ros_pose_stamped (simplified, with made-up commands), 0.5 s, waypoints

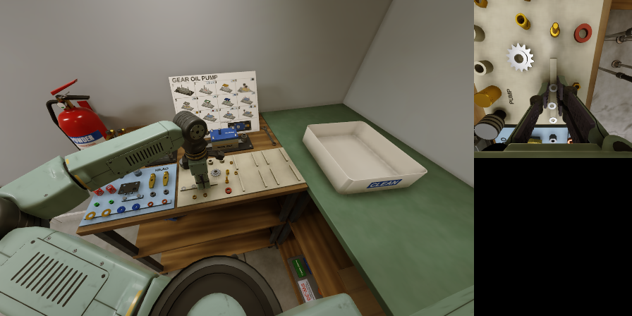R 613 -2 30, 0 0 -100, -100 6 0, 13. Camera 234 -23 511, 68 -20 -70, -28 -96 0
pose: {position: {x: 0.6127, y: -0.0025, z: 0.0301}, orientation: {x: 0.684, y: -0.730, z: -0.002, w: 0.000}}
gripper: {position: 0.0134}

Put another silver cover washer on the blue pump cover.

pose: {position: {x: 0.6674, y: -0.0201, z: 0.0829}, orientation: {x: 0.684, y: -0.729, z: -0.002, w: 0.000}}
gripper: {position: 0.0106}
